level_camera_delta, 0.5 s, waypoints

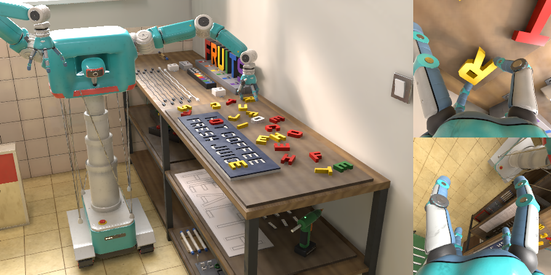R -678 521 1973, 0 100 0, 94 0 35, 126, tips 0 -73 123, 72 0 123, 0 72 123, -72 0 123. L 205 813 2388, 0 100 -1, -93 0 -36, 55, tips 0 34 123, 99 0 105, 0 -34 123, -99 0 106. Base. Camera 844, -1 40 92, 100 2 0

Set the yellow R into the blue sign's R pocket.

R500500500 L490467487500500500486t500491498i500500500m500515496r498500498 B500500500
